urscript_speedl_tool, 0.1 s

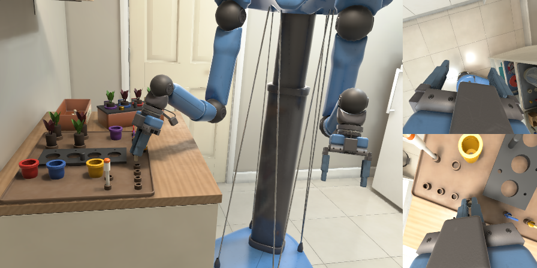R -185 430 1034, -32 91 -28, -66 0 75, 11. L 420 418 873, -9 93 -36, -97 1 25, 94. Base. Camera 495, 2 33 94, 100 -5 0

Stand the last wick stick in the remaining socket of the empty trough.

speedl(in_tool([0.005, 0.188, -0.063, -0.08, 0.01, 0.17]), a=5) # right
rq_move(230) # right
speedl(in_tool([0.000, 0.000, 0.000, 0.00, 0.00, 0.00]), a=5) # left
rq_move(0) # left
set_base([0.000, 0.000, 0.00])
